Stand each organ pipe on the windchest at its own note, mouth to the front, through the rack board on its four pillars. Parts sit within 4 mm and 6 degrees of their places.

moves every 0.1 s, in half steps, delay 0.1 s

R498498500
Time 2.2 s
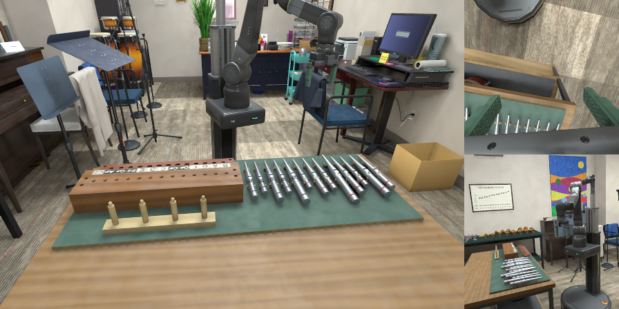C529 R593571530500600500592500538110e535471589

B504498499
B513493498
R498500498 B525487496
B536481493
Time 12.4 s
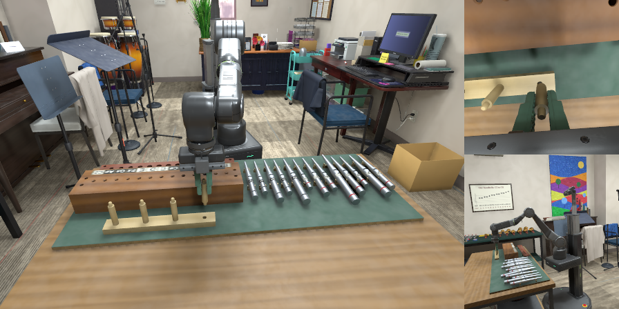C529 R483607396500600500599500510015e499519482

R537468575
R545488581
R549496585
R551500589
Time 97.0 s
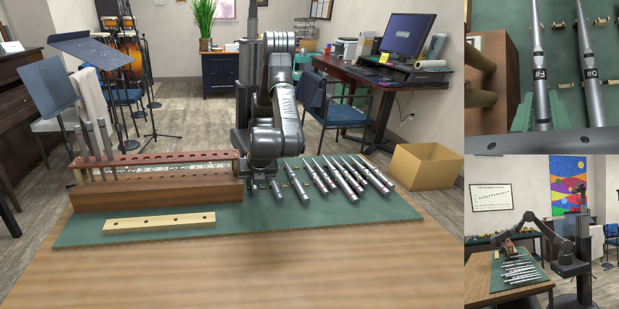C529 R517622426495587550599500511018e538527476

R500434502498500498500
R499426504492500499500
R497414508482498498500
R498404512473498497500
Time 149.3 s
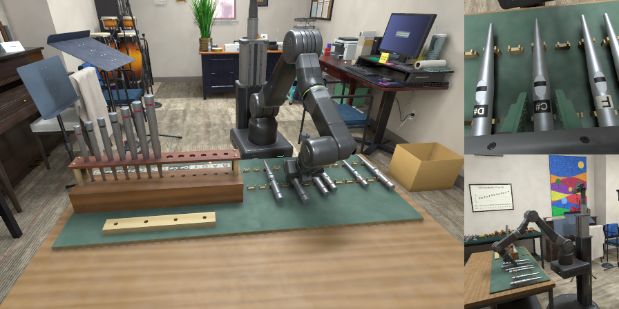C529 R554630440494579561599500511035e557527478

hold
hold
R498496502
R498482502
R498464500498502500500
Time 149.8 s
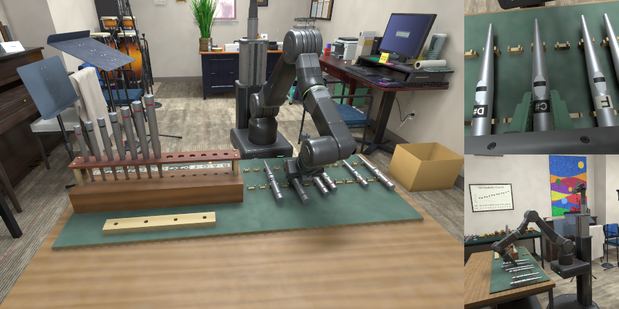C529 R554629440494579561599500511022e557527478

R492448499492506499500
R481438496486508500500
R471430494478514499500
R465428490472518499500
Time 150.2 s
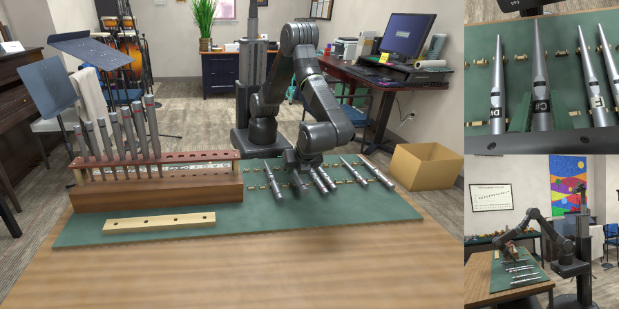C529 R552620440496582557600500507022e554521484

R458428489468520500500
R456428489468520502500
R456426487466520502500
R456424487466520504500
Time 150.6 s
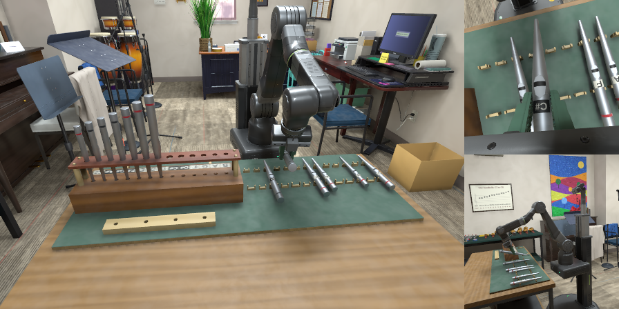C529 R543604437503593538600500493022e547509498

R456424487467520506500
R454424488468520506500
R454424488469520508500
R452424488467520510500
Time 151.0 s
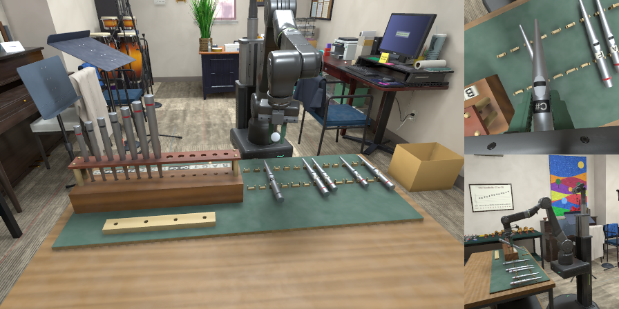C529 R534589434503599514598500478022e542501513

R454424490467520510500
R450424490469520510500
R444434489469520512500
R438446488469520514500
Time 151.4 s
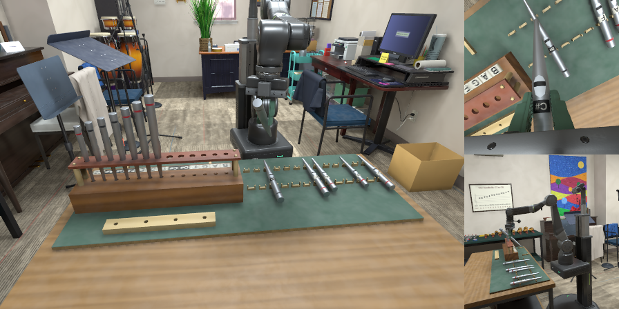C529 R523573431497599490593500464022e539496527

R430460491470520516500
R422470492472520518500
R414482491472520518500
R408492489472520518500
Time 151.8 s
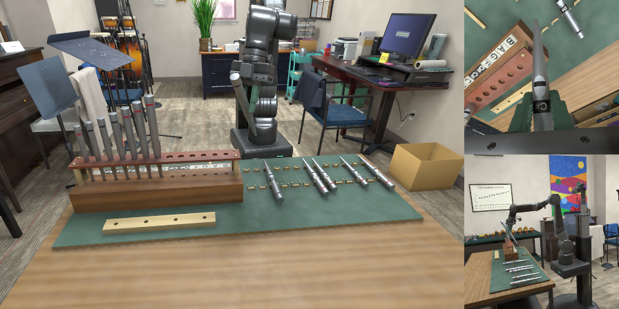C529 R508564428483594470587500450022e538495535

R406498492472522520500
R406496492472522522500
R406496492473520524500
R404496494475520523500
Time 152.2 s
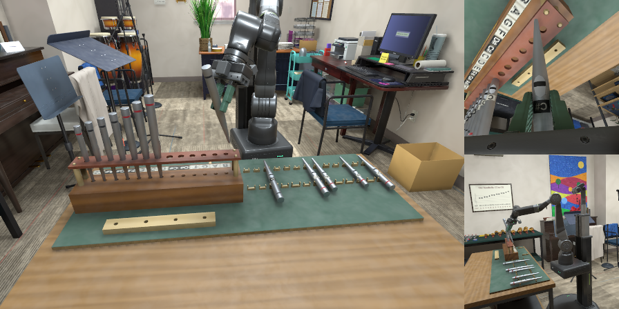C529 R489562426465583456578499437022e536494537

R404496494477520523500
R409496495479520523500
R415502494482516520500
R423508495488510514500
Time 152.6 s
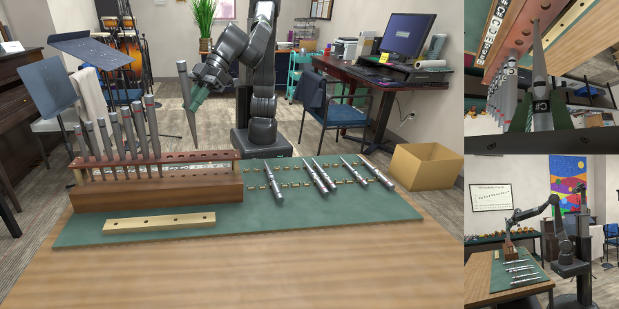C529 R468561424446568450568500427022e533495534

R439510495495504507500
R457508497
R478504499
hold
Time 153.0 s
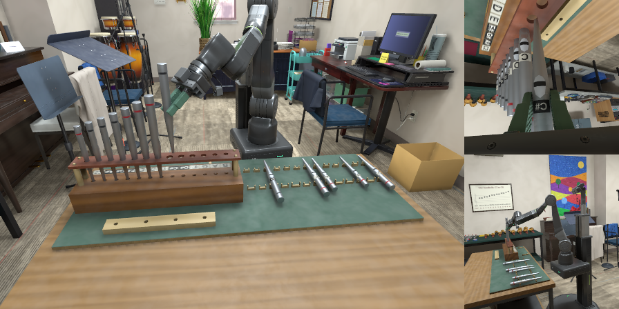C529 R455563423440562449565500424022e529496529

hold
hold
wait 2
R504498503
hold
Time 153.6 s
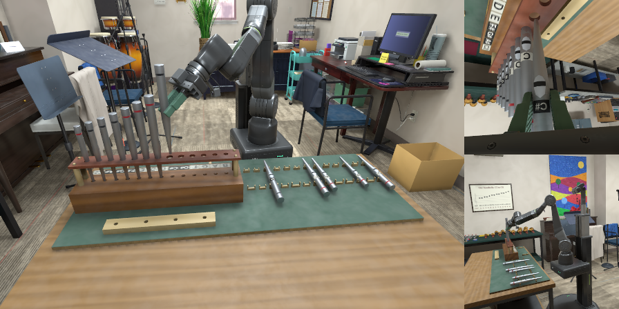C529 R454563423440562449565500424022e529496529

hold
hold
R496508500
R494522499500502500500
R494538501
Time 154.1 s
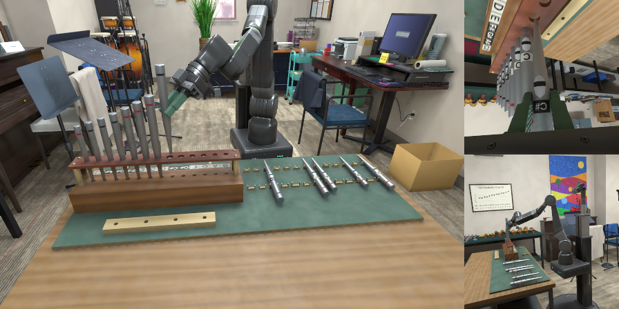C529 R454564423440562449565500424022e529496529

R498546502
R500548502
R502548502
R502544502
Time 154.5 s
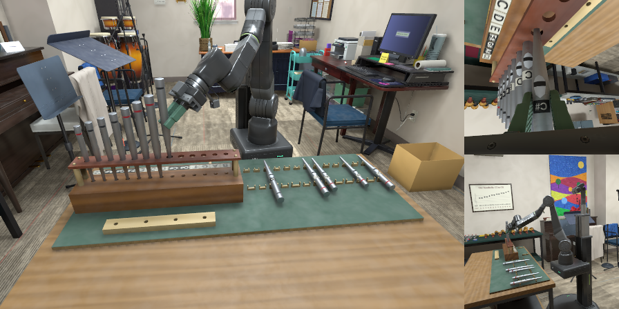C529 R453573423440562450564500423022e527498525

R502538502
R502530502
R502522502
R502518502
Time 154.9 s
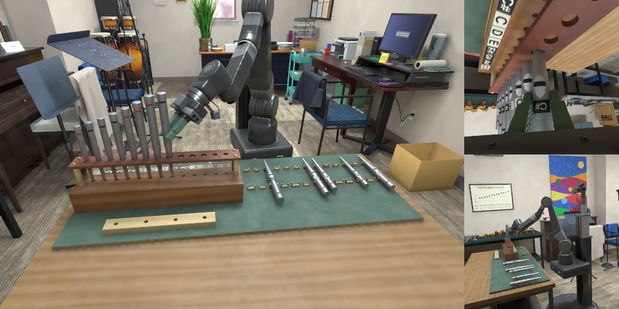C529 R453582423440562450564500423022e524499521

R502514502
hold
hold
R500502502500500500510
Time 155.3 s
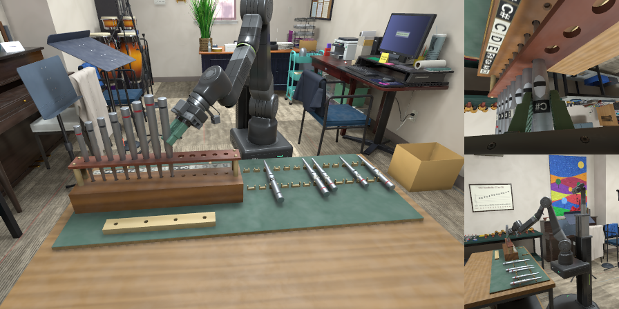C529 R453585423439561449564500423022e523500520

hold
hold
hold
hold
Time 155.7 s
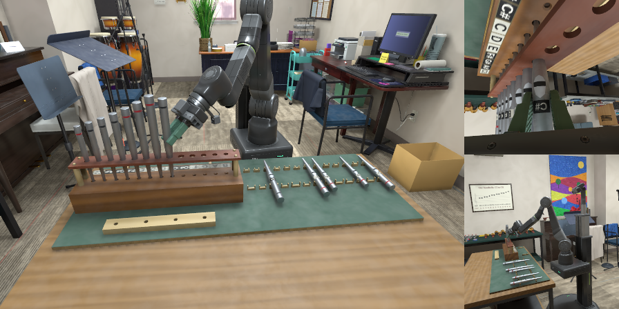C529 R453585423439561449564500423023e523500520

hold
R504496503
R514494512
R527492525
